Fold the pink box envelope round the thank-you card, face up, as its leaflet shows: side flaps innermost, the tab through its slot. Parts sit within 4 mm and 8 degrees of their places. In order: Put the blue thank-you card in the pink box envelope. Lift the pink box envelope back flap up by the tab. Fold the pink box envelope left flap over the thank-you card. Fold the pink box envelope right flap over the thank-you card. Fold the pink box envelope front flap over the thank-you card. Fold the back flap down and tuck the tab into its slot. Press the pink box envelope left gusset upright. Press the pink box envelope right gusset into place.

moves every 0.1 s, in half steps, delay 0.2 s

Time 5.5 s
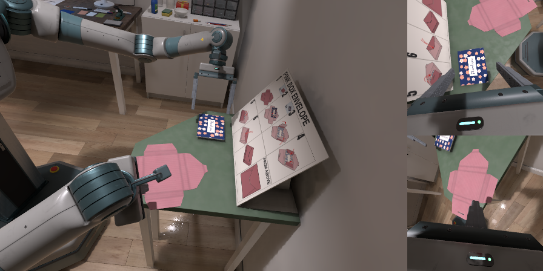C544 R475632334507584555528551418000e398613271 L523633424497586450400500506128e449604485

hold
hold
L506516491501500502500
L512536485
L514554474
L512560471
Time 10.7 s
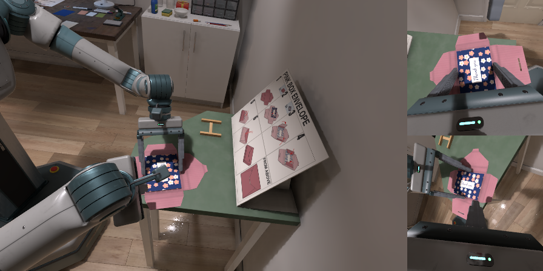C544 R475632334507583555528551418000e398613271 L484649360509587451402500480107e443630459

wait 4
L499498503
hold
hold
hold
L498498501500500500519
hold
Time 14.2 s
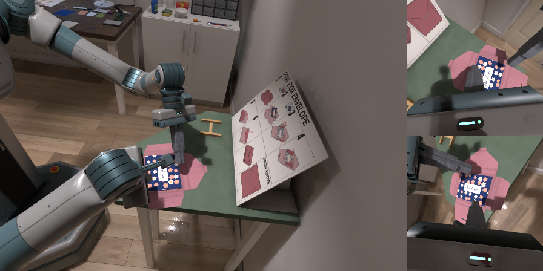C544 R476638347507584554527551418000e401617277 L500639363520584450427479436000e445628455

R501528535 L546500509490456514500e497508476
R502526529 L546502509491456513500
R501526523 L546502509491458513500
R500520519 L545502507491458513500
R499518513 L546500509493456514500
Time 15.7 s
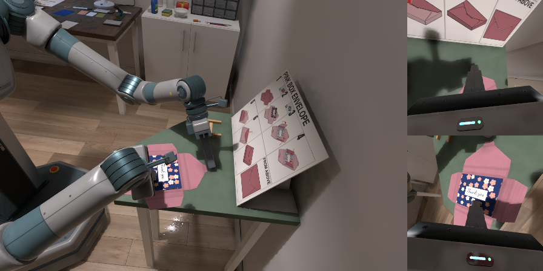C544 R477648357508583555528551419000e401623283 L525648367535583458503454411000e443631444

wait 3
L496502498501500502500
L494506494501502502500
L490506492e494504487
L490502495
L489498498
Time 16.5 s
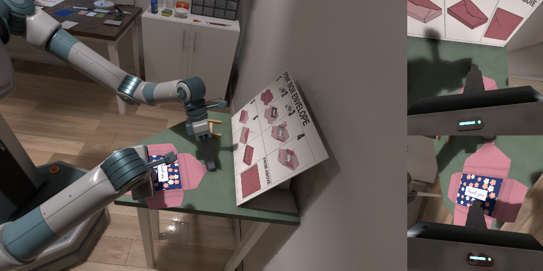C544 R477648357508583555528551419000e401623283 L524649367535584458503454411000e443631443

hold
L494496499
L494494499
L493490497
L492490498
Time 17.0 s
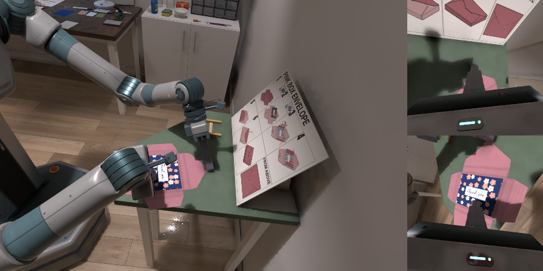C544 R477648357507583555528551419000e401622283 L523649366535584458503454411000e442632443

L489490498
L486490497
L485494495
L483498496
L483504496
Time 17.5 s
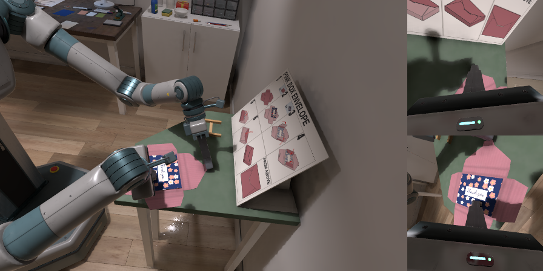C544 R477648357507583555528551419000e401622283 L522647366535584458503454411000e442632443

L485508495
L489510498
L492510498
hold
L500502500
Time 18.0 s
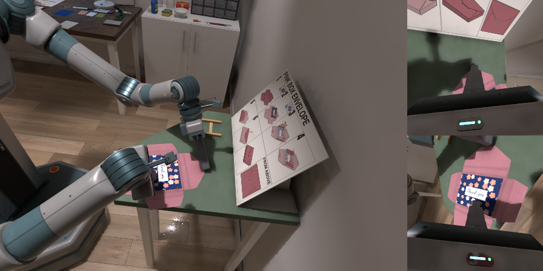C544 R477648357508583555528551419000e401622283 L519648365535584458503454411000e441633443

L506494501
L510490501
L513492501
L513498501
L508504502
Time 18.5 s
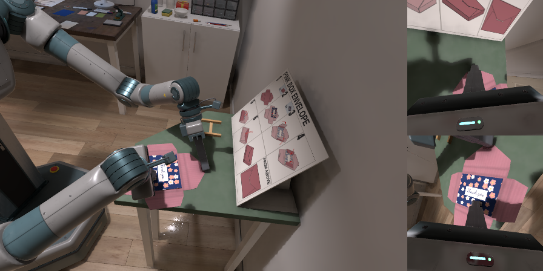C544 R477648357508583555528551419000e401622283 L520648366534584458503454411000e442632443

L501506502
L494506502
L490502499
hold
L493498497
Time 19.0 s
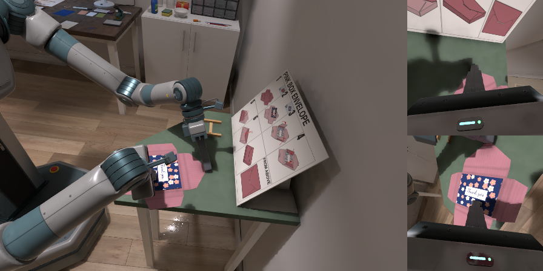C544 R477648357508583555528551419000e401622283 L521649366534584458503454411000e442633443

L494496499
L494494499
L494490499
L494486499
L493480497
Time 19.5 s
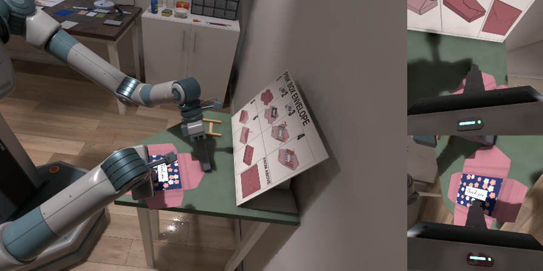C544 R477648357507583555528551419000e401622283 L521648366535584458503454411000e442633443

L492476498
L489472498
L486470497e512484504
L481468496e516480514
L475466495e515482512
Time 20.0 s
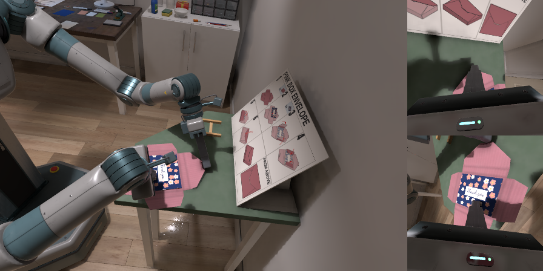C544 R477648357507583555528551419000e401622283 L520644366535584458503454411000e443631443

L470468493e510486508
L470472493e509486511
L490480499e511480514
L511496502e514478515
L531518508e509484511
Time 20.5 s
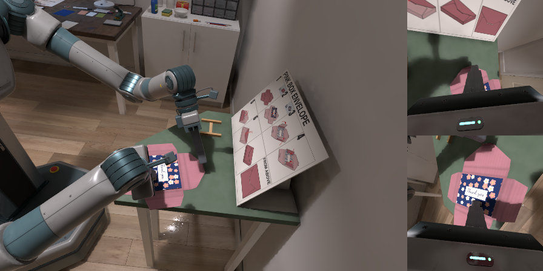C544 R477648357508583555528551419000e401623283 L515637364535584458503454411000e446627447

L540536507
L533550507
L519552504
L507538503
hold
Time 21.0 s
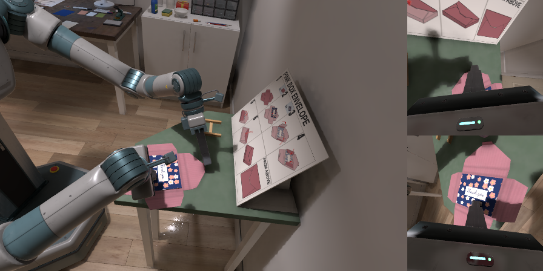C544 R477648357507583555528551419000e401622283 L521643366534584458503454411000e446626448

hold
hold
hold
L511502502
L519504504
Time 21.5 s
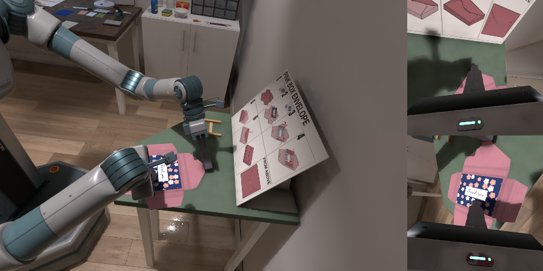C544 R477648357508583555528551419000e401622283 L522647366534584458503454411000e445628449

L519502504
hold
hold
hold
hold
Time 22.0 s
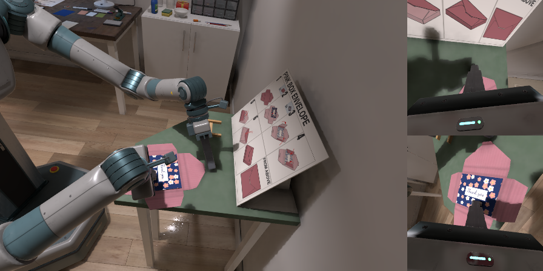C544 R477648357507583555528551419000e401622283 L525648367534584458503454411000e446626448

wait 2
L496504498
L493508497498500501500
L490508495
L486504497
L488500496
L492498498
L494496499
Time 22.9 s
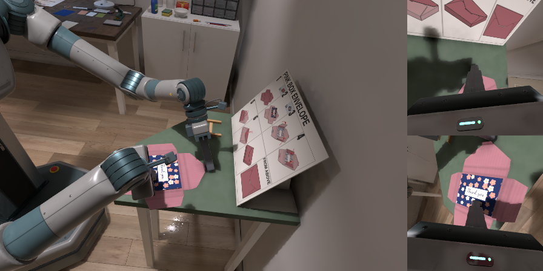C544 R477648357507583555528551419000e401622283 L523649366534584457503454411000e445628449

L496494500
L496492500
L497490499
L494490499
L492490498
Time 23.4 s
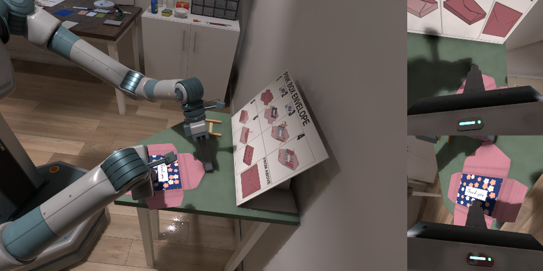C544 R477648357508583555528551419000e401622283 L522648366534584457503454411000e445628449

L487494499
L487498499
L486502497
L486506497
L489508498
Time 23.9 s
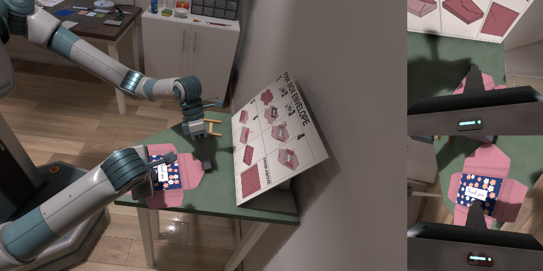C544 R477648357508583555528551419000e401622283 L521647365534584457503454411000e445628449

L492510498
hold
L497502499500500500500
L503494501
L508490502
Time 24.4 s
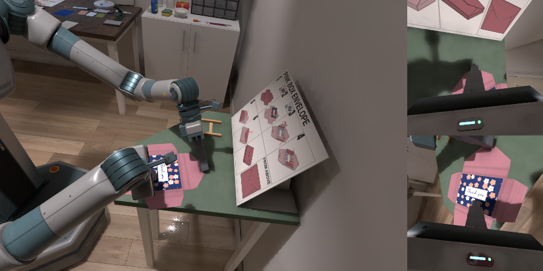C544 R477648357508583555528551419000e401622283 L519648365534584457503454411000e444629449

L514492503
L514498503
L508504502
L500508500
L494506499
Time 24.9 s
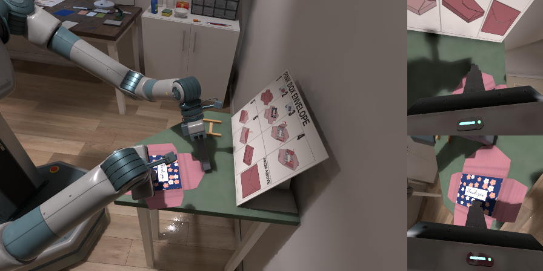C544 R477648357508583555528551419000e401622283 L521648365534584457503454411000e445628449

L490504499
hold
L493498500
L492496498
L492494498
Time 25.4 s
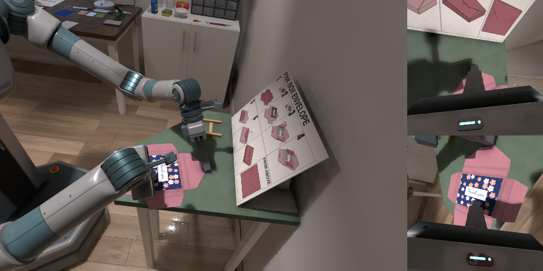C544 R477648357507583555528551419000e401622283 L521649365535584457503454411000e444629450

L492490498
L492486498
L492482498
L489476498
L486474497
